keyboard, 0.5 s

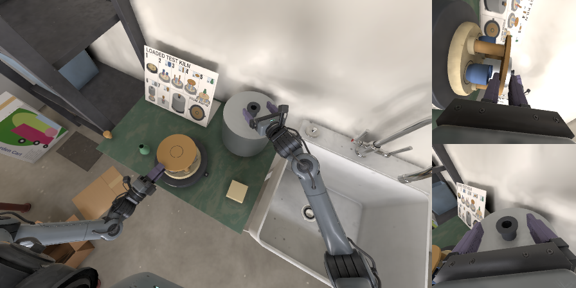R 164 575 409, -31 32 90, 95 0 33, 94. L -231 720 212, 63 -2 78, -1 -100 -2, 23. Base. Head 20 66. Camera 861, 0 91 41, 100 0 0

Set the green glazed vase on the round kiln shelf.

L> a60 f3 w13 i2 q4 j28 z27
